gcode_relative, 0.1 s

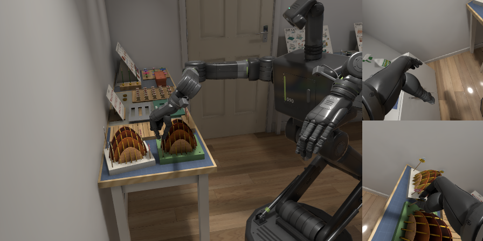R 622 -194 120, 7 -4 -100, 87 -48 8, 0, tips 15 34 125, 16 52 126, 7 43 72, -10 40 65, -21 39 58. L 384 301 230, 0 0 -100, -100 0 0, 96, tips 15 12 123, 21 -106 124, 4 -106 125, -13 -107 122, -28 -104 102. Base. Camera 1027 755 629, -43 -81 -40, -87 49 -5

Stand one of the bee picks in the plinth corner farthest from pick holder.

T1 G91 G1 X0.0 Y0.0 Z0.0 A0.0 B0.0 C0.0 S8.5
T1 M100 (thumb) 0.0 1.3 -0.5
T1 M100 (index) 0.1 -1.8 -1.0
